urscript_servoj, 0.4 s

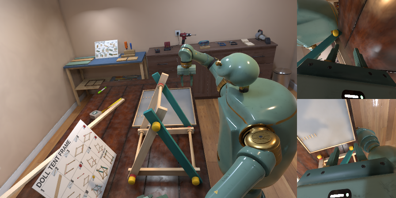R joints 128 87 -83 128 -138 165 67, 286 -385 276, 0 0 -100, -100 7 0, 46. L joints 82 48 -93 59 -91 139 71, 432 288 69, -62 -65 -44, 57 0 -82, 46. Torso joints 339. Base. Camera 337 786 825, 16 -86 -48, -99 -11 -12
servoj([2.2417, 1.5157, -1.4490, 2.2297, -2.4048, 2.8768, 1.1693]) # right
rq_move(148) # right
servoj([1.4270, 0.8304, -1.6206, 1.0370, -1.5958, 2.4326, 1.2451]) # left
rq_move(148) # left
set_torso([0.339])
set_base([0.000, 0.000, 0.0000])

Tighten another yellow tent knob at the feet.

servoj([2.2413, 1.5167, -1.4496, 2.2290, -2.4054, 2.8762, 1.1680]) # right
servoj([1.4272, 0.8293, -1.6209, 1.0363, -1.5960, 2.4319, 1.2459]) # left
set_base([-0.040, -0.027, -0.0012])
